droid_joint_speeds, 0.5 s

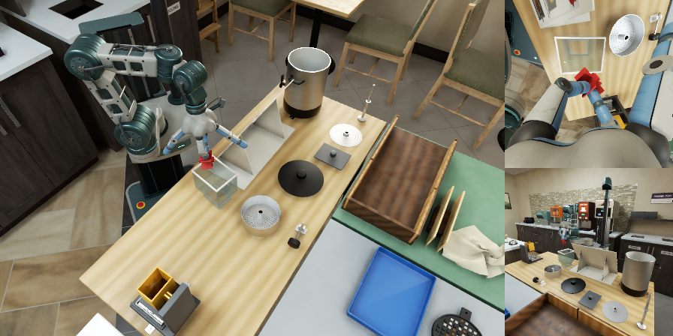R joints 16 -78 -21 124 28 71 58, 399 129 1056, 17 -1 -98, 91 -39 16, 0, tips 0 -9 157, 127 0 136, 0 9 157, -122 0 139. Torso joints 571. Base. Camera 1098 -48 1862, -56 28 -78, 43 90 1

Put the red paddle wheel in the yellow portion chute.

[0.44, 0.70, 0.38, -0.33, -0.77, -0.16, -0.01, 1.00, 0.000, 0.000, 0.000, 0.000, 0.000, 0.000, 0.000, 0.000, 0.000, 0.000, 0.000, 0.000, 0.000, 0.000, 0.000, 0.000]
